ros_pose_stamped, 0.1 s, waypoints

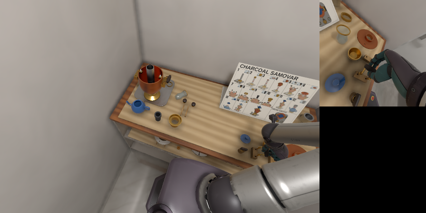R 373 -269 99, 1 5 -100, 1 -100 -5, 14, tips 15 32 124, 24 61 125, 6 60 125, -10 42 56, -22 41 51. Base. Camera 5 176 858, 48 18 -86, 35 -94 0
pose: {position: {x: 0.3729, y: -0.2688, z: 0.0990}, orientation: {x: -1.000, y: -0.003, z: -0.004, w: 0.026}}
gripper: {position: 0.0140}
thumb: {thumb_x: 0.0152, thumb_y: 0.0318, thumb_z: 0.1241}
index: {index_x: 0.0239, index_y: 0.0611, index_z: 0.1250}
middle: {middle_x: 0.0059, middle_y: 0.0605, middle_z: 0.1254}
ring: {ring_x: -0.0100, ring_y: 0.0420, ring_z: 0.0561}
little: {little_x: -0.0218, little_y: 0.0411, little_z: 0.0514}
base: {forward: 0.0000, left: 0.0000, turn_left: 0.000}

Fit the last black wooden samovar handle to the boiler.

pose: {position: {x: 0.3733, y: -0.2659, z: 0.1032}, orientation: {x: -1.000, y: -0.003, z: -0.003, w: 0.030}}
gripper: {position: 0.0000}
thumb: {thumb_x: 0.0179, thumb_y: 0.0592, thumb_z: 0.1125}
index: {index_x: 0.0218, index_y: 0.0485, index_z: 0.1204}
middle: {middle_x: 0.0055, middle_y: 0.0459, middle_z: 0.1187}
ring: {ring_x: -0.0097, ring_y: 0.0417, ring_z: 0.0560}
little: {little_x: -0.0215, little_y: 0.0415, little_z: 0.0510}
base: {forward: -0.0002, left: 0.0003, turn_left: 0.000}
